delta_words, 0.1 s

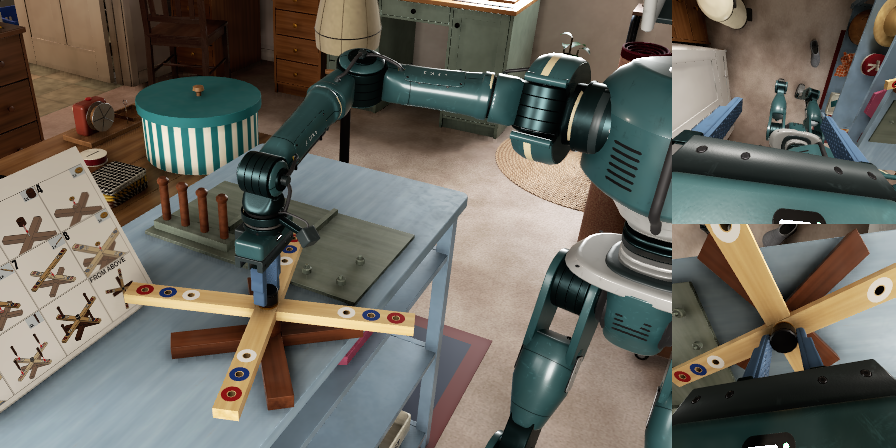R -97 651 908, 0 100 0, -37 0 -93, 35. L 519 340 664, 0 100 0, -82 0 57, 110. Base. Camera 1604, 1 50 87, 100 -2 0

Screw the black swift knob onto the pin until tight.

R right 0 cw 28 close 35 L right 0 B500500500
